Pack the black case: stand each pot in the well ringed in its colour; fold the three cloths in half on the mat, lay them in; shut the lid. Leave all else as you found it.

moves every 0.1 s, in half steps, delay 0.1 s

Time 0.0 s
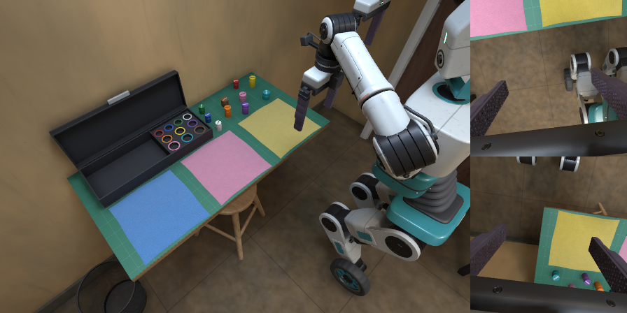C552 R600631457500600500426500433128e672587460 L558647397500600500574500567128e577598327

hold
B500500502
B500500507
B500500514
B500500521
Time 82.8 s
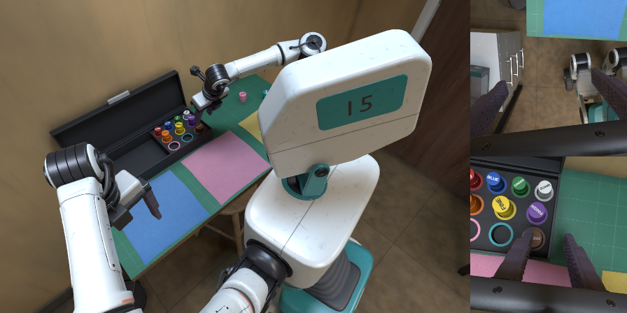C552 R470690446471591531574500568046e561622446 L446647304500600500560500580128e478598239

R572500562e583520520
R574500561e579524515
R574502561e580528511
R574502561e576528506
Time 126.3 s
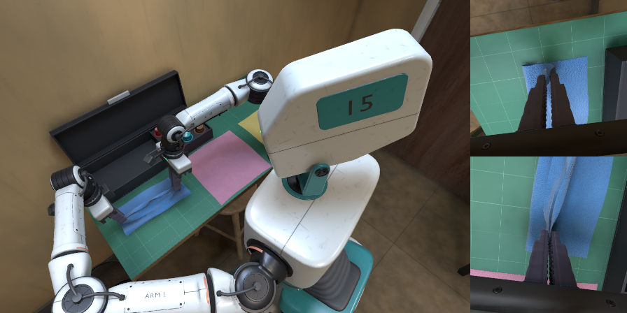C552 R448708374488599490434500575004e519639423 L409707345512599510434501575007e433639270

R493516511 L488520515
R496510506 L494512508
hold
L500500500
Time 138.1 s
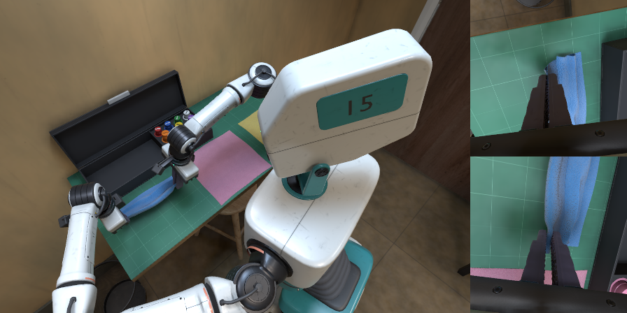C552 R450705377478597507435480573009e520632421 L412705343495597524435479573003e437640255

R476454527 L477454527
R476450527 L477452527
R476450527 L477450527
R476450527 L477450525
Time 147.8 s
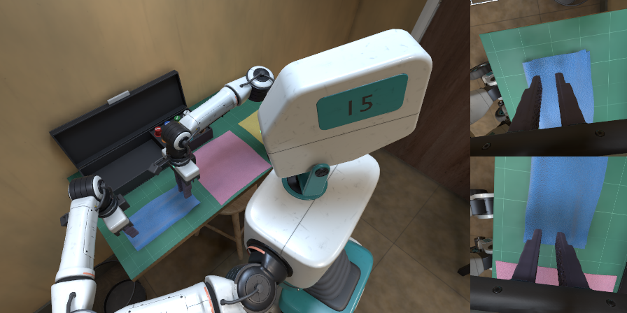C552 R458702366493600494434500575022e518634420 L421702333506600506434500575022e437638256

hold
hold
R510500509500500500506 L510500509500500500506
R520500521500500500512 L517500519500500500512
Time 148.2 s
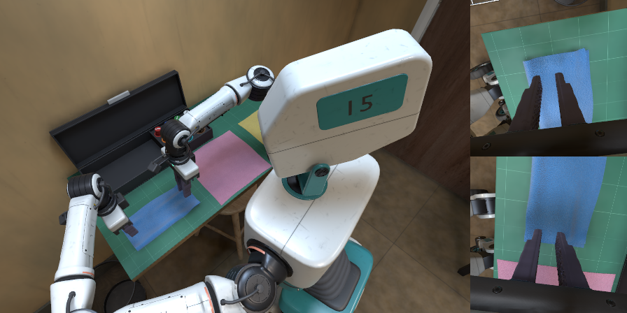C552 R458701366494600494434500575022e518633420 L421701333506600506434500575022e437637257

R528500533 L527500531
R535500541500500500518e534490539 L536500538500500500512e495486529
R547500550 L546500548e494484538
R554498558500500500506 L551498557500500500506e493486547
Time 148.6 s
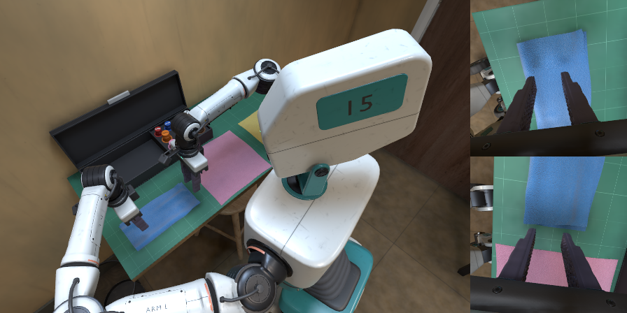C552 R465701373493600494434500575040e524632426 L428701340506600506434500575039e436636261

R557500563 L554500560e494484557
R557500563499500498505 L555500562500500500506e496484556
R557500563 L555498562e499486558
R557500563501500497503 L557498561502500499503e502484561
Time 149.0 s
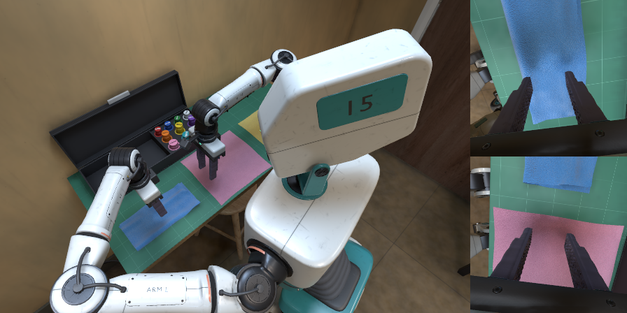C552 R477701387493600494434500575051e537632439 L440701354506600505434500575051e435632273

R559500562 L555500562
R559498562 L555500562
R557498563 L557500561
R557498563 L557498561
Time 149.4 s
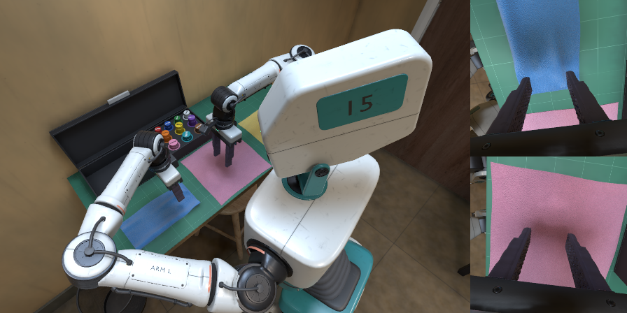C552 R490701400493600494434500575054e553634448 L452701367506600506434500575054e435629287

R559500562 L555498562
R557502563 L555502562
R555512562 L554512558
R551524557e573520509 L550524553e521502561
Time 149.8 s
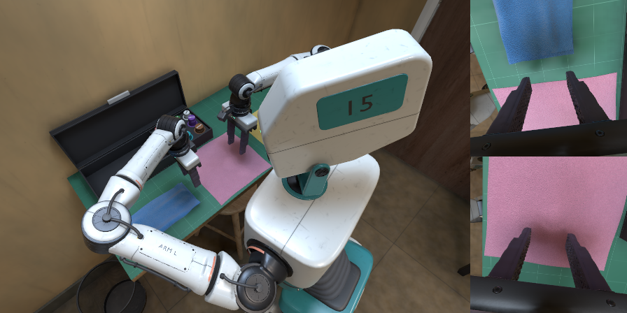C552 R502701414493600494434500575054e571637453 L464701380506600505434500575054e439628303

R539538540e553518505 L534540539e516510545
R520546523 L518548521e505518528
R510544509 L507544508
R503536503 L503534503
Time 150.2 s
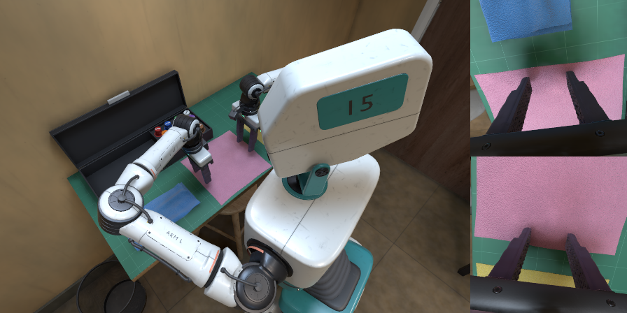C552 R509710422494600494434500575054e583642455 L471710387506600506434500575054e442630313

R501526502 L500524500
R500516500 L500516500
R500512500 L500510500
R500510500 L500508500
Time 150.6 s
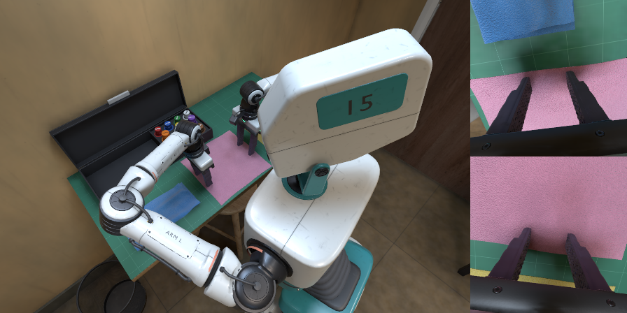C552 R510715422494600494434500575054e583644455 L471715388506600506434500575054e441633314

hold
hold
R500504500500500500496 L500504500500500500496
hold
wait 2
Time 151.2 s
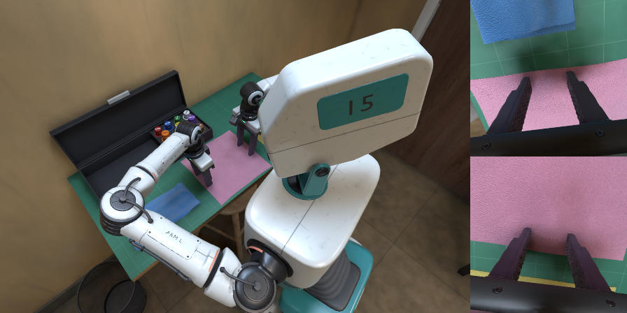C552 R510715422494600494434500575050e583645455 L471715388506600506434500575053e441633314

L498504501
hold
R500504500500500500495 L498504501500500500495
hold
hold
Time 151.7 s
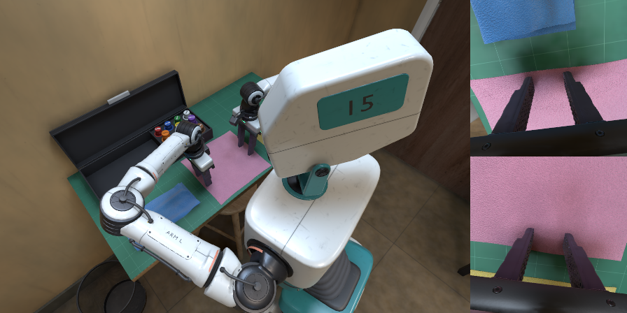C552 R510715422494600494434500575046e583645455 L471715387506600506434500575046e441633314

hold
R498504501500500500496 L498504501500500500495
hold
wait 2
R498504501500500500495 L501504502500500500496
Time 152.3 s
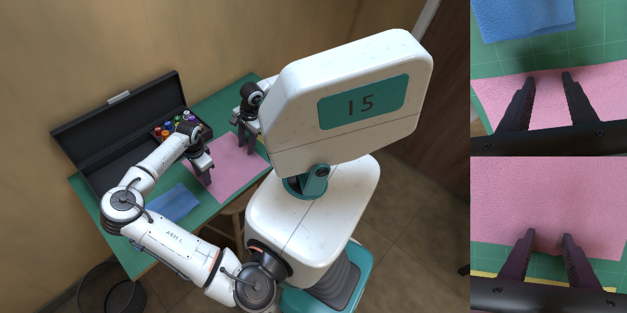C552 R510715422494600494434500575042e583645455 L471715388506600506434500575041e441634314

hold
hold
hold
R499504498501500502495 L501504502500500500495
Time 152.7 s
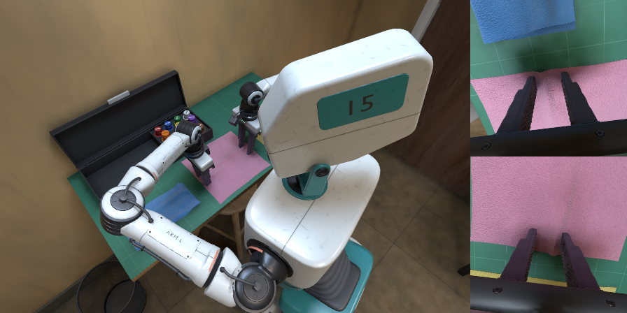C552 R510715422494600494434500575038e583645455 L471715388506600506434500575038e441633315

hold
R498504501498498501500
hold
R498504501500500500496 L500504500502500499495
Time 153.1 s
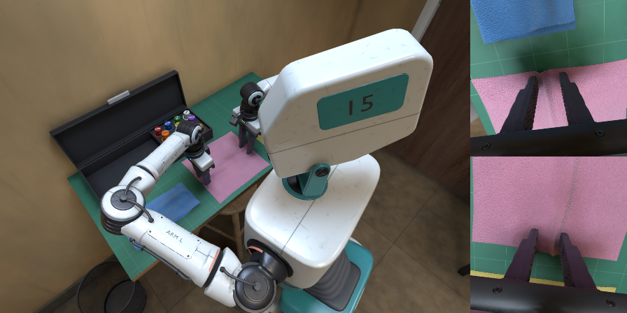C552 R509715422494600494434500575033e583645455 L471715388506600506434500575033e442633315

hold
hold
hold
R499504498500500500495 L501504502499500498496
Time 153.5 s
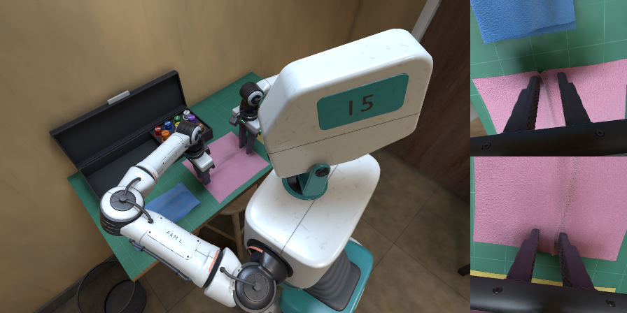C552 R509715422494600494434500575029e583645455 L471715388506600506434499575029e441633314

hold
L499504503500500500500
hold
R500504500498500501496 L501504502500500500496
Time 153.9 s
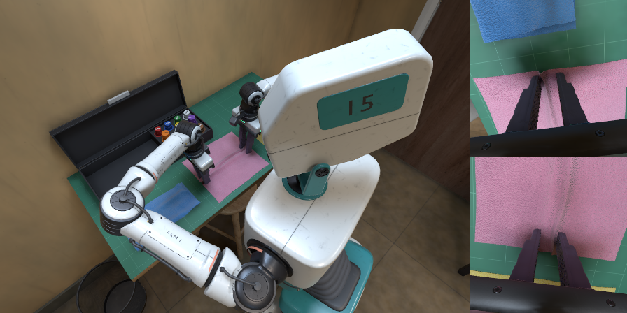C552 R509715422494600495434500575025e583645455 L471715388507600506434500575025e441634315

hold
R498504501500500500500
L500504500500500500497
R498504501500500500495 L500504500500500500495
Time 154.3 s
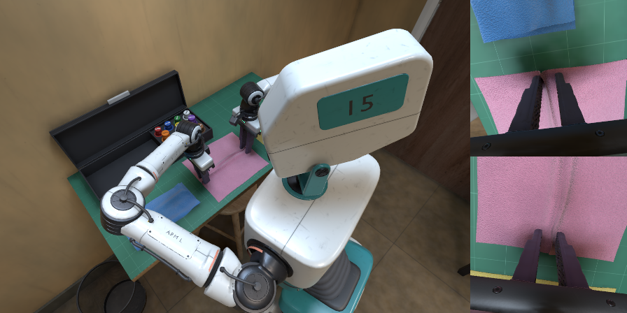C552 R509715422493600494434500575021e583645455 L471715388506600506434500575021e441634315

hold
hold
R500504500
R500504500500500500495 L501504502500500500495
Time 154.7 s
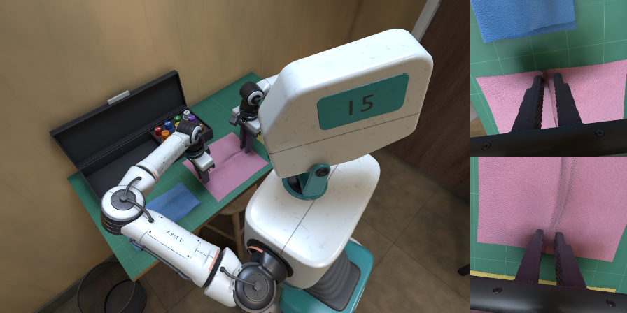C552 R509715422494600494434500575017e583645455 L471715388506600506433500575017e442633315

hold
hold
R498504501
R498504501500500500495 L501502502499502498497
L501502502499502498497
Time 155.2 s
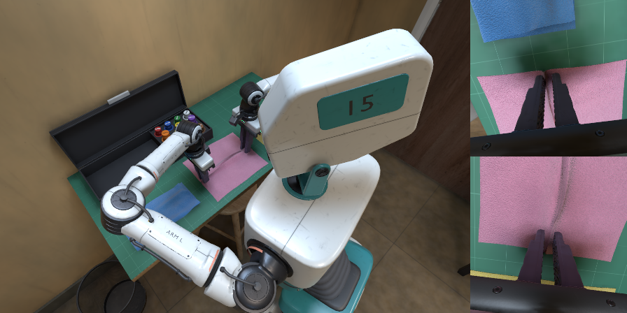C552 R509715421493600494434500575010e583645455 L471715388506600506433500575009e442633315

L500504500500500500497
hold
R500506500500500500495 L500504500500500500495
R498506501500500500495
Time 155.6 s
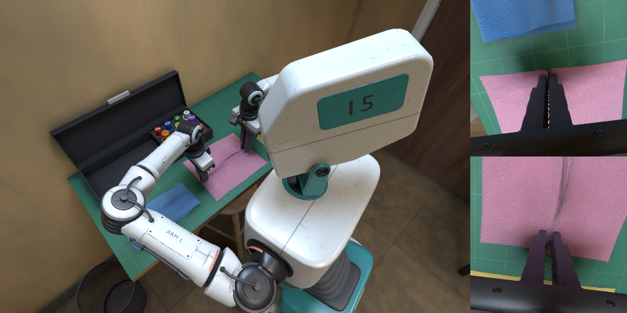C552 R509715421493600494434500575003e583645455 L472715388506600506434500575002e442634315

hold
hold
hold
R501506502500500500490
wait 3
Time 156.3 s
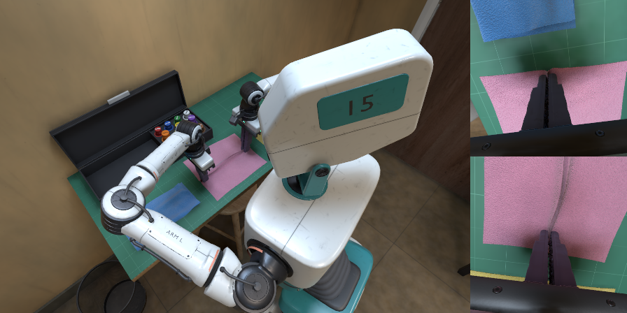C552 R509715421493600494433500575003e583645455 L472715388506600506434500575002e442634315

hold
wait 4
R498502501 L501498502
R498498501 L501494502
R499490503 L498488501502500499500
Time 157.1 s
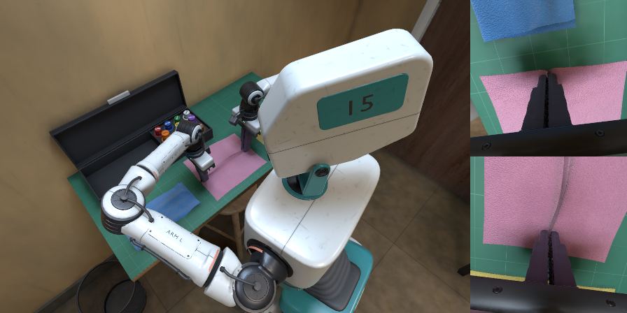C552 R509715421493600494433500575003e583645455 L472715388506600505434500575002e442634315

R499484503 L498482501
R498476501501500504500 L498476501504500499500
R497468503 L497468503504500501500
R496456506501500504500 L494458506504500501500
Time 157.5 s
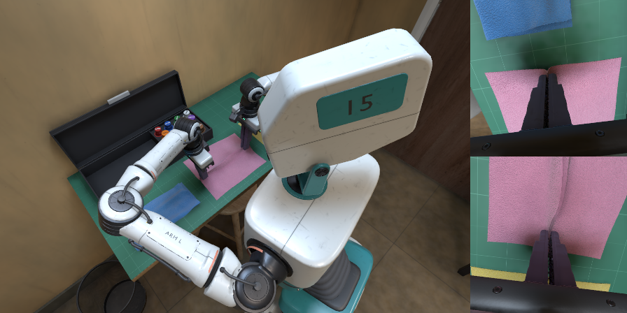C552 R509711422492599494433499575003e583644455 L471711388507599508434499575002e441632314

R492450509502500506500 L491450511504500501500
R486448515502500506500 L486448515505500502500
R484448520501500504500 L483448518505500502500
R479452524503500503500 L481450524505500502500
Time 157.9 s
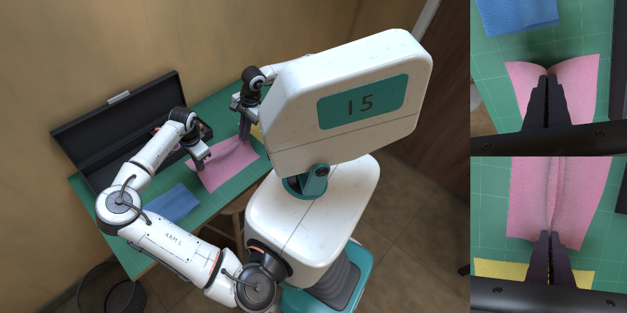C552 R506700424488599495434495575003e585641454 L469700391506599512434495575002e442628312

R477456525506500504500e490478495 L477456527505500502500
R474460530506500504500e488478496 L474462530504500505500e515482512
R471464533504500505500 L471466533504500505500
R468472536504500505500 L470472536504500505500
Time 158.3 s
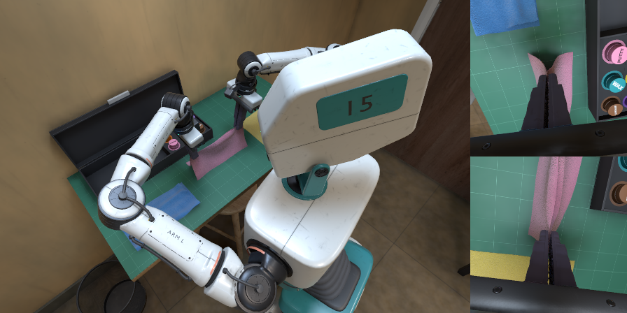C552 R501690431485599498434491574003e582637454 L464690397503599515434491574002e444625313

R468480536505500502500 L468478536505500502500
R468486536505500502500 L466484537506500504500
R470490536506500504500 L470490536
R479496524504502505500 L479496526504500505500
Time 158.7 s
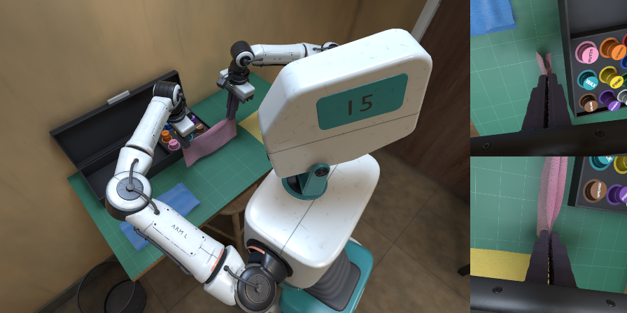C552 R494686438483599501434488574003e578635453 L457686405501598517434487574002e447624318

R489500512504502505500 L489502512506500504500
R501512497506500504500 L501512497506500504500
R509524489506500504500 L509524489505500502500
R515530482504500505500 L517530482503500503500
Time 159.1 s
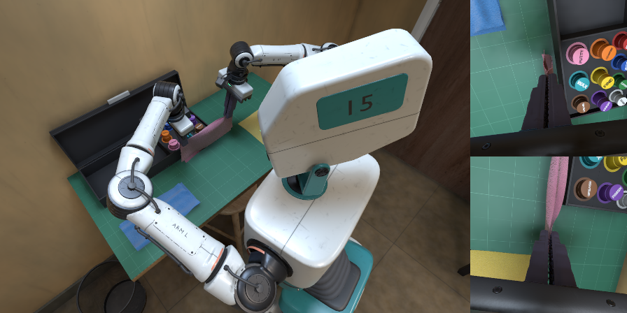C552 R493687440480598505435483574003e578636453 L455687407498598521435483574002e447625319

R521530476503500503500 L521530476504500505500
R526532472503500503500 L524532471506500504500
R529536467506500504500 L529536467505500502500
R531540466506500504500e530508500 L531540466505500502500
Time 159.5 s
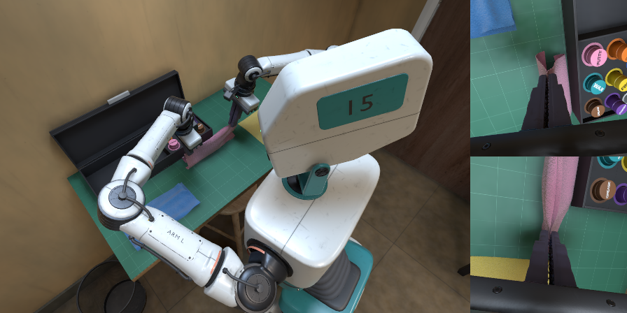C552 R498694435477597508435479573003e583638454 L460694401495597524435478573002e444625313

R531544466504500505500 L531544466504500505500e492496477
R529544467503500503500 L530544464504500505500e494498481
R529546467505500502500 L531544466506500504500e495500485
R525542468506500504500 L526542470e494502489
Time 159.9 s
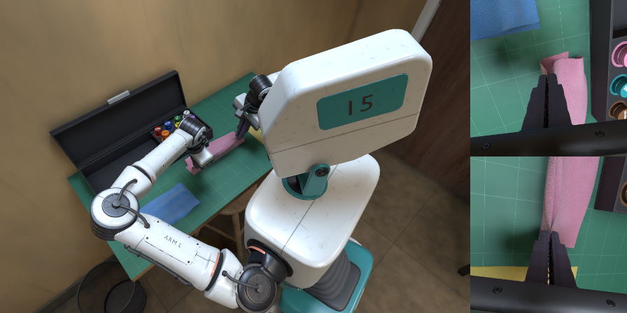C552 R504704427474596512436474572003e588641454 L467704394491596528436473572002e442625308

R524538473 L523538473503500501500
R519532481501500502500 L518532479503500503500
R512524485503500503500 L514524485
R509516489 L509516490
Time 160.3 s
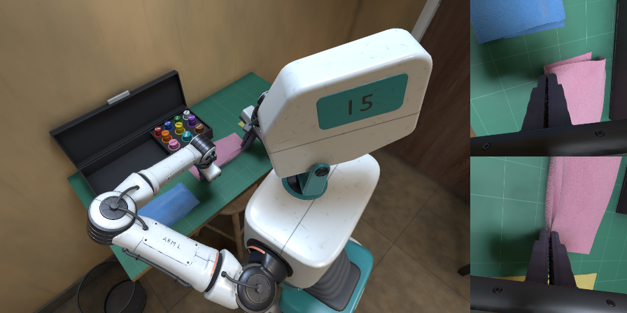C552 R509711422471595514437470572003e590644454 L471711388489595531437470571002e441626306

R506510494 L506512494
R504508499
hold
L500500500501500502500
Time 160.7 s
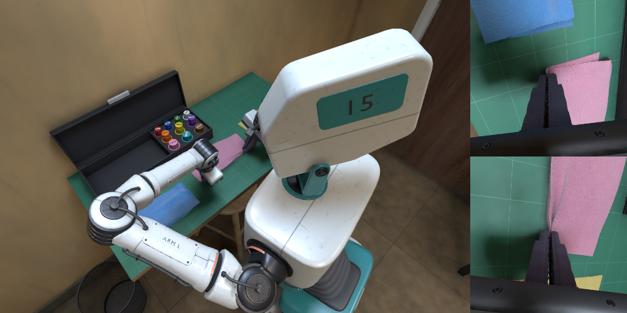C552 R510713421471594515437469571003e590645455 L472713387489595531437470571002e441626307

hold
hold
R500500500500500500527 L500500500500500500528
hold
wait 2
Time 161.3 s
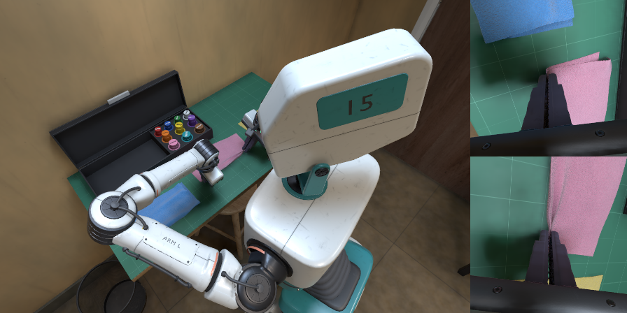C552 R510713421471594515437469571003e590645455 L472713387489594531437469571002e441626307

hold
hold
R501500497 L499500498
R506498494497500499500 L504498494497500497500
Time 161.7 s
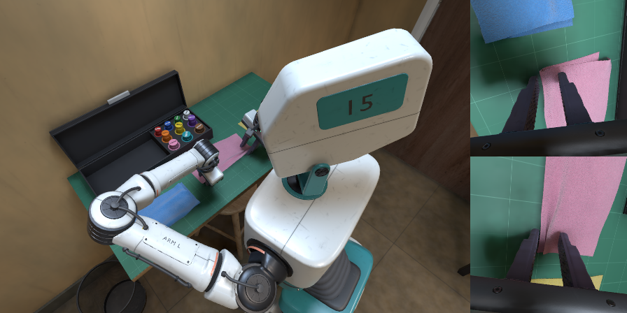C552 R510713421471594515437469571030e590645455 L472713387489594531437469571030e441626307

R509496489494500496500 L509496489494500494500
R514492485490500491500 L514492485490500491500
R515488482487500487500 L515490482488500489500
R514484485485500488500 L513484483485500488500
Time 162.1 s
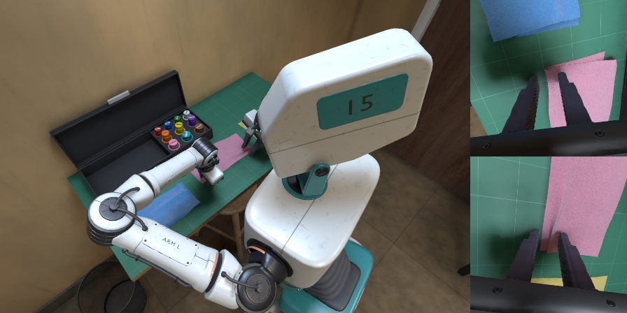C552 R512712418474596511436474573030e590645454 L474712385493596527436475572030e440626306

R511478488485500488500 L511478488487500487500
R504470494488500489500 L505468496488500489500
R498460501490500491500 L499460503489500491500
R489452512490500491500 L491452511489500491500
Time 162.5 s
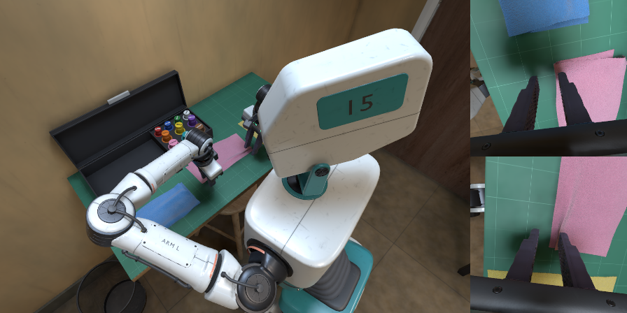C552 R514708416482598501435488575030e590643454 L476707382501598518434487574030e440626306

R483450518489498491500 L485452518490500491500
R487470513 L488470515494502494500
R495490504
hold
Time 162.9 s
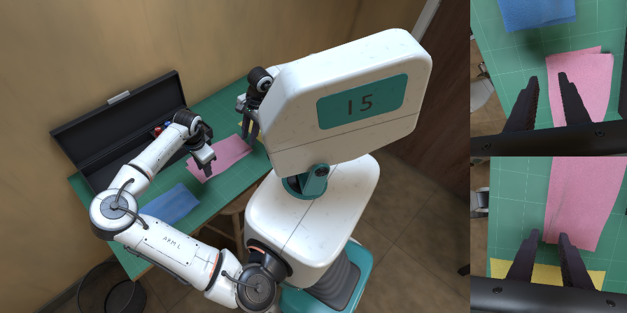C552 R511698419488599494433497575030e587640454 L474698385507599511434497575030e442625308

L500500500
L498500501500498500496
L491506511
L483514525498500501492
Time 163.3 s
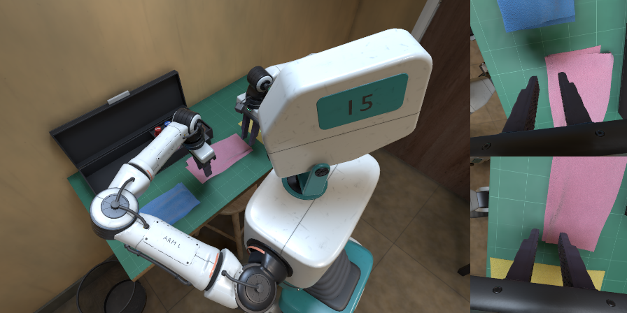C552 R511698419488599494433496575030e587640454 L474698386507599511434497575030e442625308

L474524541496500501500e513512538
Re501492497 L468532549496500501500
L471540546
L476544536498500501500
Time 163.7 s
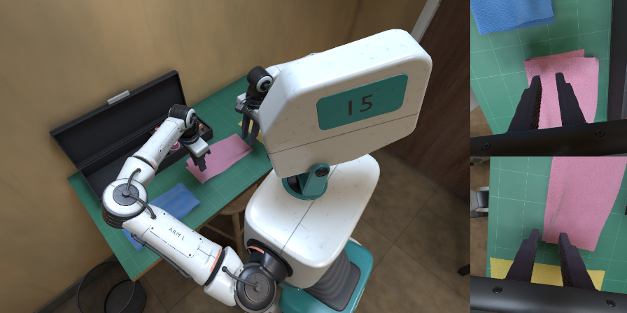C552 R511698419488599495434496575030e587639454 L468704394507599508434499575022e444629316

L484540522498500501500
L491534511498500501500
L496526506
L499520503
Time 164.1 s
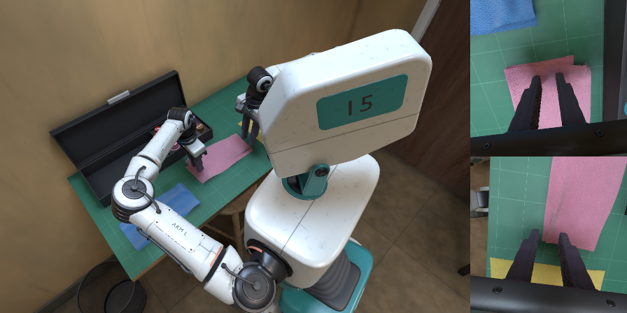C552 R511698419488599494434496575030e587639454 L465712399507600506434500575022e445634322

L500514500
L500508500
L501504497500498500500
L504504494
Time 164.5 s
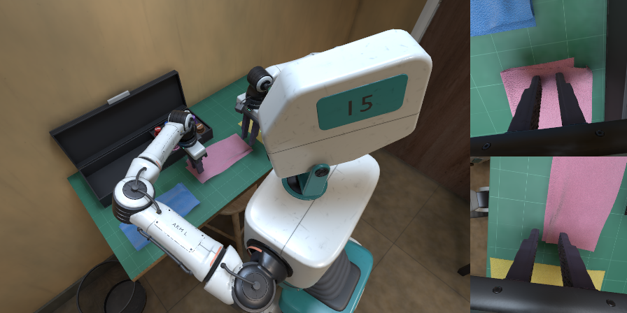C552 R511698419488599494434496575030e587639454 L465715399507600506434500575022e445636322

L507502489500496500500
L508502487498494501500
L507502485498494501500
L507502485500492500500
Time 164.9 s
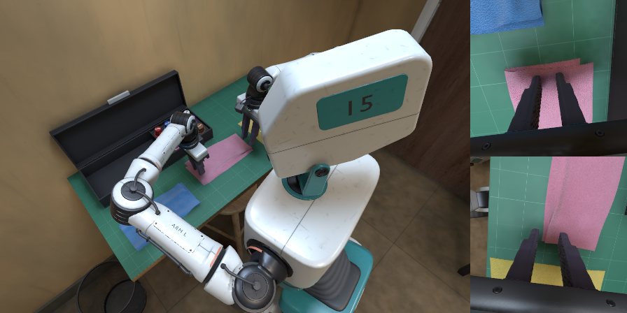C552 R511698419488599494434496575030e587639454 L466715397506600506431500573022e444635321

L507502485500492500500
L508502487499494498500
L506502487499494498500
L507502489
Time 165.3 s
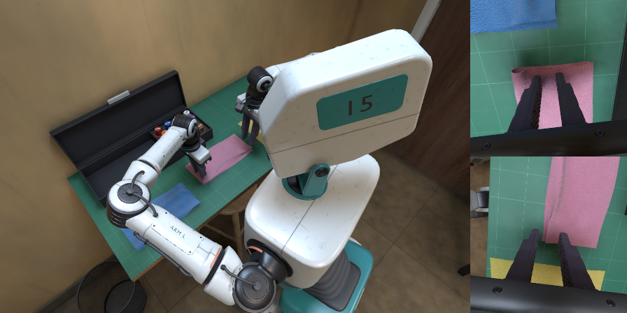C552 R511698419488599494434496575030e587639454 L468715394506600507427500569022e444634319

L504498492500498500500
L501490497
L500472500
L500456500
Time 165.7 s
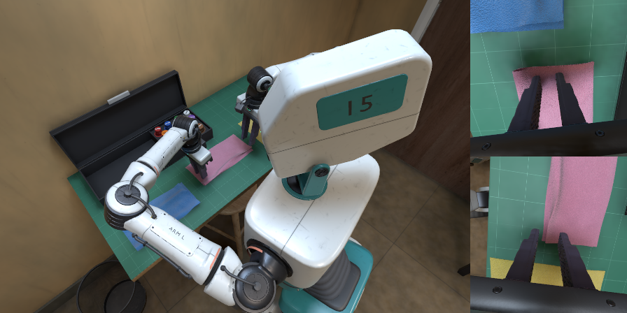C552 R511698419488599494434496575030e587639454 L468713393506600507426500568022e443633317

L500444500
L500436500
L501432502
L500438500e512470498
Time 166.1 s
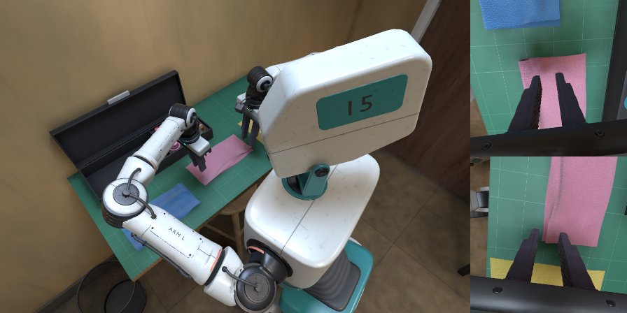C552 R511698419488599494434496575030e587639454 L468701393506600507427499568022e444628316

L500462500e511478501
L500488500
hold
hold
B500500499
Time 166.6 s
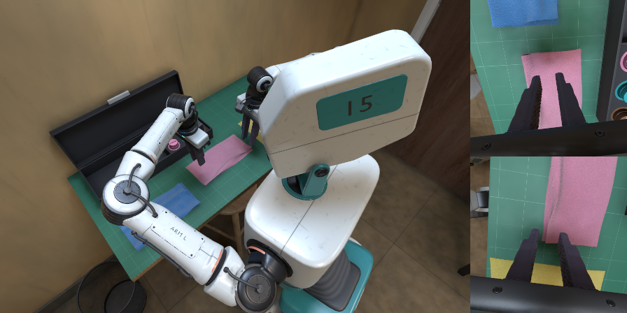C552 R511698419488599494434496575030e587639454 L468694393506600507427500568022e446624315

B500500492
B500500479
R503500501 B500500463
L503500501 B500500450
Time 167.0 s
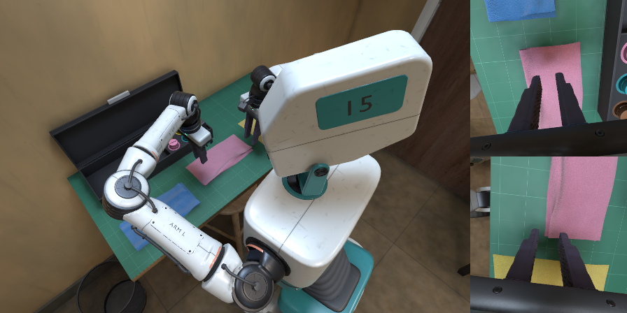C552 R515698420488599495437496577030e591639453 L471694396506600507429500571022e446624318

R503500501500502500500 B500500439
B500500433
L501500502 B500500429
B500500430
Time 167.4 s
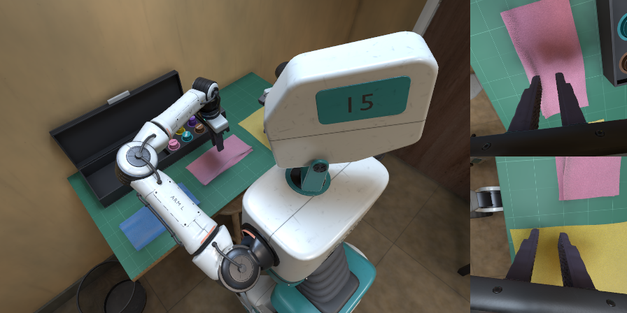C552 R535698426487599497453496588030e614639444 L487694411507600505444500583022e447624338

B500500434
B500500442
B500500453
B500500466
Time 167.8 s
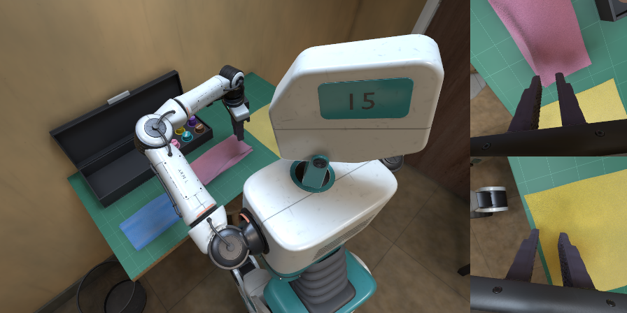C552 R555698428487599500471496596030e637639430 L505694422508600504461500592022e452624359

B500500481
R497500499 L497500499
R497500499499498498500
R498500501
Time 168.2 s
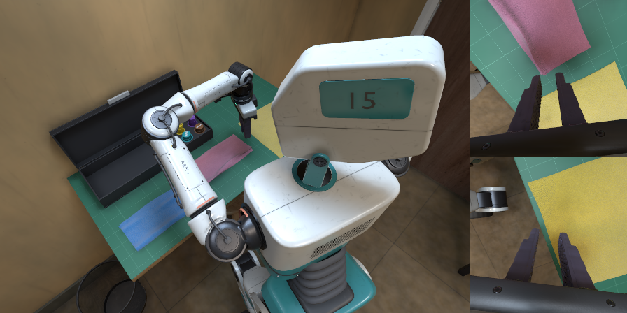C552 R560698427487599501475496597030e644639424 L510694424508600503465500594022e455624366

R501500502500500500500
hold
hold
hold
R502502512500492500503 L506502504500494500504
